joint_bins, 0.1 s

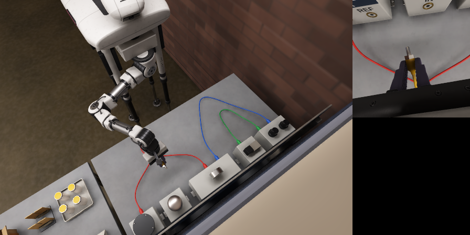R joints 78 85 -73 106 84 -89 19, 743 -213 135, 34 5 -94, 12 -99 -1, 17. Torso joints 624. Base. Camera 1042 -269 1177, -40 22 -89, 55 83 -5

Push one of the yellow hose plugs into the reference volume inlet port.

125 126 125 120 123 131 127 0 128 128 128 128
